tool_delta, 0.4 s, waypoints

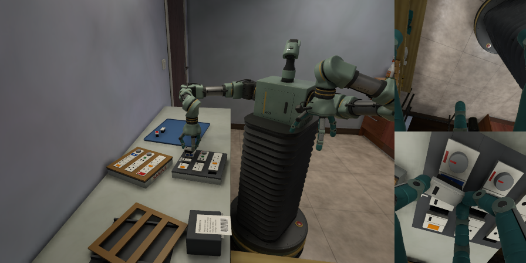R -34 566 989, -2 100 1, 92 2 -38, 29, tips 0 -48 147, 6 7 145, -6 7 144. L 428 363 716, 0 100 0, -70 0 72, 142, tips 0 82 147, 71 -41 147, -71 -41 147. Base. Camera 658, -1 43 90, 100 1 0

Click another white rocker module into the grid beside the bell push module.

R478508501501500485485t500521496i490490493m510488491 L500501500500500500500 B500500500
